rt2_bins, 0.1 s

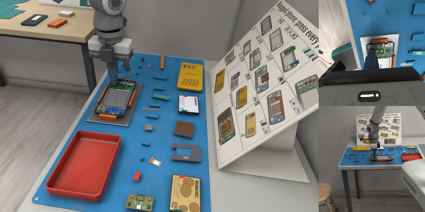R 485 264 42, -1 -1 -100, 95 -31 0, 0. Camera 502 -311 407, 17 75 -64, 98 -18 5

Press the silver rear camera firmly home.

0 128 128 128 128 128 128 254
